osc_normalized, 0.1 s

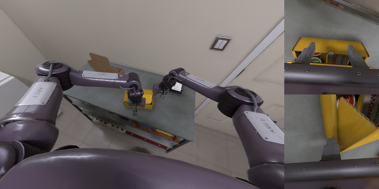R 616 -17 86, 16 36 -92, -5 93 35, 0. L 460 99 114, 20 1 -98, -5 100 0, 73. Base. Head 9 53. Camera 128 12 710, 59 10 -80, 16 -99 0

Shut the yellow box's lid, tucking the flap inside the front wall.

[0.000, 0.000, 0.000, 0.000, 0.000, 0.000, 1.00, -0.007, 0.001, 0.093, 0.023, -0.016, -0.076, 0.09, 0.000, 0.000, 0.000, 0.000, 0.000]
